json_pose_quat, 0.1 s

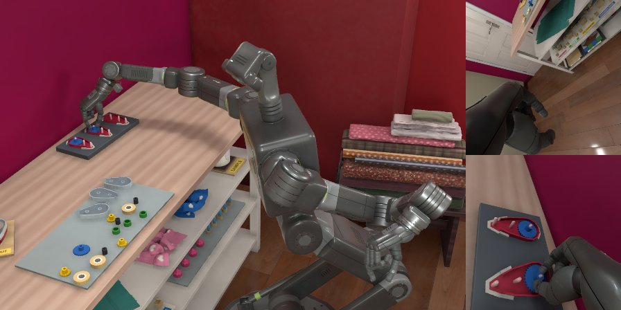R 600 -586 863, 0 0 -100, 95 30 0, 2, tips 15 36 124, 16 61 125, 6 44 66, -10 41 59, -22 41 54. L -121 463 922, 11 40 -91, -97 26 0, 12, tips 15 -27 124, 16 -65 126, 7 -44 74, -10 -40 66, -21 -39 59. Base. Camera 401 1533 1941, -13 -85 -51, -99 16 -1
{"right": {"position": [0.600, -0.586, 0.863], "rotation": [0.000, -0.593, -0.806, 0.000], "gripper": 0.002, "thumb": [0.015, 0.036, 0.124], "index": [0.016, 0.061, 0.125], "middle": [0.006, 0.044, 0.066], "ring": [-0.010, 0.041, 0.059], "little": [-0.022, 0.041, 0.054]}, "left": {"position": [-0.121, 0.463, 0.922], "rotation": [0.166, -0.596, 0.775, 0.128], "gripper": 0.012, "thumb": [0.015, -0.027, 0.124], "index": [0.016, -0.065, 0.126], "middle": [0.007, -0.044, 0.074], "ring": [-0.010, -0.040, 0.066], "little": [-0.021, -0.039, 0.059]}, "base": [0.000, 0.000, 0.000]}

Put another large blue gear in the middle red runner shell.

{"right": {"position": [0.600, -0.585, 0.861], "gripper": 0.000, "thumb": [0.016, 0.042, 0.123], "index": [0.016, 0.055, 0.123], "ring": [-0.010, 0.041, 0.060], "little": [-0.021, 0.040, 0.054]}, "left": {"position": [-0.121, 0.463, 0.921], "rotation": [0.166, -0.596, 0.775, 0.127], "thumb": [0.015, -0.028, 0.124], "middle": [0.007, -0.044, 0.073]}, "base": [0.000, 0.000, 0.001]}
